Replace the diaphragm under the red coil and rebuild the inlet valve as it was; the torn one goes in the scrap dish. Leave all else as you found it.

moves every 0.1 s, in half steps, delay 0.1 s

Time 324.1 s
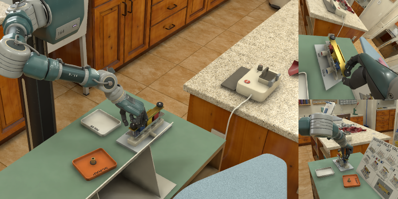C536 R496770579499600500599501510029t516525624i524568625m506569626r490540564l478540556e401688551

R500500500499450498500
R498500501500448500500r500500501l501499502
R500498503500442500500
R498500504500430500500
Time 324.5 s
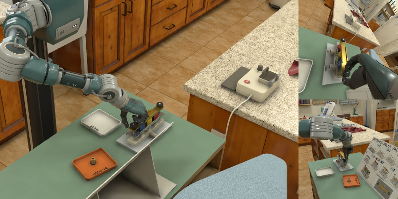C536 R496770578500600500589500546029t516525624i524568625m507569626r490540565l478539558e401691551

R498500504500422500500
R500500503502412499500
R501498502500396500500e576532519
R501500502500380500500
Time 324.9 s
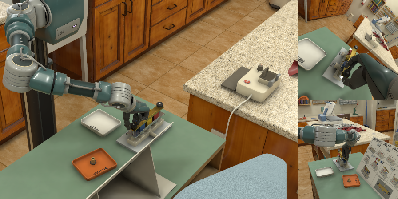C536 R496770578500600500549500587029t516525624i524568625m507569626r490540566l479539559e407701552

R502500503500374500500e618514542
R500504503500376500500
R500500500497376500500e605498555
R498500501498376501500t499505500i500496500m500494500
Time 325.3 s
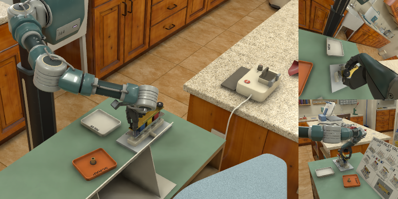C536 R497771578501600501463499593029t516525624i524568625m507569626r490540566l479539559e428705559

R501498502497374500500e581486553
R500502503496398501500m500494500
R498500501497444502500t500499500i500496501m500496500
hold
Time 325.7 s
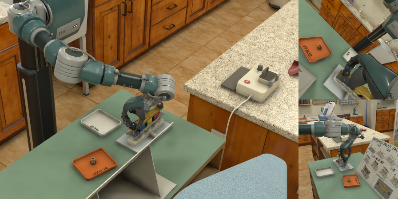C536 R497771579500600501408500540021t516527625i524565625m507563626r490540566l479539559e443703568

Rt499502499i500501500
Rt500509498i499499498m500497498r500500499
R500498500497522500500t501515497i499497498m499495498r500500497l500500498
R500498500497568500500t501517496i499494498m499493497e475510481
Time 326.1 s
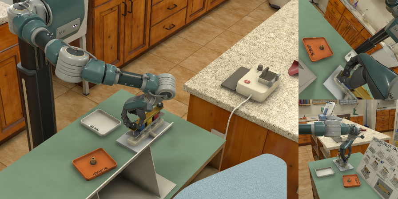C536 R497771579500600501408499538020t515527624i523563625m507562626r490540565l479539559e444703569

R497500500497608500500t501515496r500500497l501500497
R496498501500624500500m500491496r500500497e426508452
R495498504500626500500l501501498
R495498504500626500500t503514496r500500497l500501498e395498448
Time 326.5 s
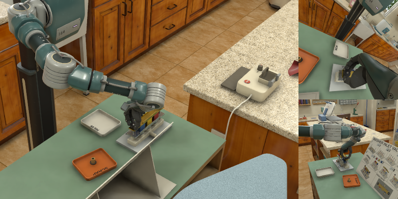C536 R497771578500600500458500591018t514530624i524562625m506563626r490540562l479539556e434704563

R495498504500626500500
R497498502499626498500t504514496r500500497l500500498e388484461
R497498505499616498500
R497498505502598499500r499501498l500501498e428472483
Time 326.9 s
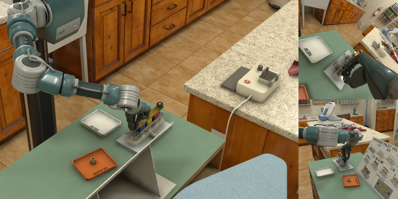C536 R497771578500600499545501589018t514530624i524563625m506563626r491540559l479540553e412703553

R497498505502582499500
R497498505500574500500e472446497
R497498505500566500500r500501499l500501499
R497498505500558500500
